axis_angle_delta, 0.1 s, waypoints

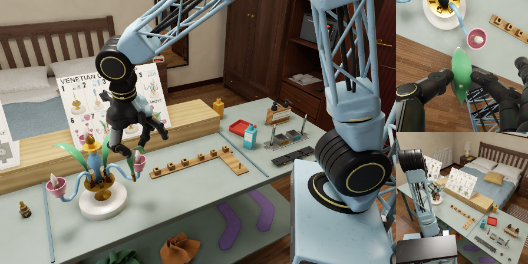R 636 49 1169, 5 -16 -99, -42 -90 12, 27, tips 0 -26 176, 30 95 176, 0 25 178, -30 94 177. Base. Camera 283 652 1651, 22 -81 -54, -96 -27 1

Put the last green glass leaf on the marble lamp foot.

position: 5.9 2.2 0.4; rotation: -0.04 -0.24 -0.97 14.9; gripper: 1.3; thumb: 0.0 1.0 -0.3; index: 0.0 0.0 0.0; middle: 0.0 -1.6 -0.5; ring: 0.0 0.0 0.0
base: 0.0 0.0 -0.1
